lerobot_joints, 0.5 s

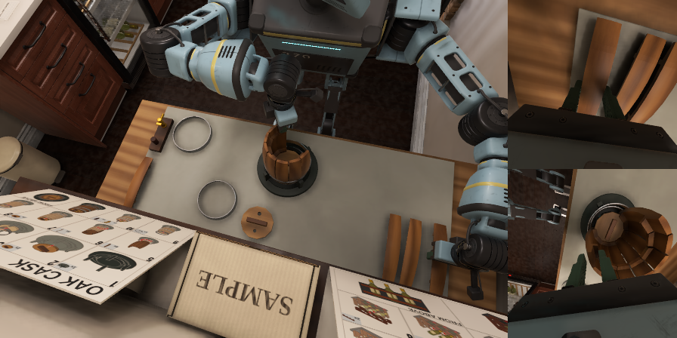R joints 140 19 -89 107 -68 93 -32, 401 -33 227, -2 -3 -100, 86 51 -3, 24. L joints 115 44 -91 47 -90 86 2, 633 479 50, 0 1 -100, -2 -100 -1, 37. Torso joints 388. Base. Camera 790 72 929, -31 -19 -93, -27 96 -11
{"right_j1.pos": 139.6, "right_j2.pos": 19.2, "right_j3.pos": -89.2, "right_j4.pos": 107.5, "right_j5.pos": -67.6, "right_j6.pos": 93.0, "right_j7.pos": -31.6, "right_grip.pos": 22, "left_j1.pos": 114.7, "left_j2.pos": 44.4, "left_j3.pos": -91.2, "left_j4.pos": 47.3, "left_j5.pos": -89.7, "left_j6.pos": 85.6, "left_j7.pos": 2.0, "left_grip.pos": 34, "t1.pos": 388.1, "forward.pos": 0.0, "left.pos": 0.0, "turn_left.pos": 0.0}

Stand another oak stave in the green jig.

{"right_j1.pos": 142.9, "right_j2.pos": 16.2, "right_j3.pos": -86.9, "right_j4.pos": 98.3, "right_j5.pos": -59.0, "right_j6.pos": 93.9, "right_j7.pos": -14.5, "right_grip.pos": 22, "left_j1.pos": 119.4, "left_j2.pos": 56.4, "left_j3.pos": -85.7, "left_j4.pos": 71.4, "left_j5.pos": -85.6, "left_j6.pos": 87.0, "left_j7.pos": 2.9, "left_grip.pos": 25, "t1.pos": 388.0, "forward.pos": 0.0, "left.pos": -0.1, "turn_left.pos": 0.0}
